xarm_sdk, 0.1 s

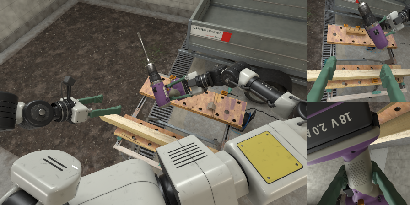R 529 -402 237, 31 83 -47, -92 13 -38, 40. L 471 -128 382, 31 -70 -64, -84 -52 17, 93. Camera 52 -193 948, 53 -15 -83, -35 -94 -6
right.set_servo_cartesian([529.2, -402.1, 236.8, -141.0, 53.0, -64.9])
right.set_gripper_position(275)
left.set_servo_cartesian([471.2, -127.9, 381.7, 165.1, -48.5, -46.9])
left.set_gripper_position(637)

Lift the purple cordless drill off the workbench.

right.set_servo_cartesian([530.5, -366.4, 244.4, -140.3, 63.3, -70.8])
right.set_gripper_position(9)
left.set_servo_cartesian([473.6, -133.7, 380.6, 163.6, -48.4, -43.3])
